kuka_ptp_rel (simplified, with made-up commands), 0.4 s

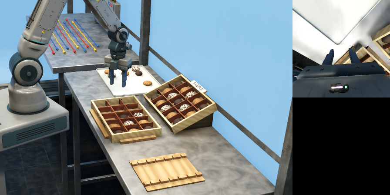R joints 17 20 10 124 -7 36 -27, 461 -58 937, 1 -1 -100, 43 -90 1, 48. Torso joints 523. Base. Camera -678 -1529 1706, 61 68 -41, 76 -65 4

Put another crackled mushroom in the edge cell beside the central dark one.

PTP_REL {A1 -10.67, A2 5.34, A3 0.61, A4 -8.36, A5 -1.54, A6 3.25, A7 11.80}
